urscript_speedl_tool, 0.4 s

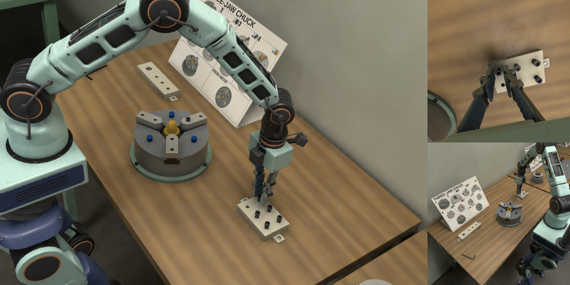R 205 992 943, 1 100 0, 56 0 -83, 20. Base. Camera 1049, 5 66 75, 100 -8 0

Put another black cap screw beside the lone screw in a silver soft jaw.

speedl(in_tool([0.000, 0.000, -0.001, 0.00, 0.00, 0.00]), a=5)
rq_move(255)
set_base([0.000, 0.000, 0.000])
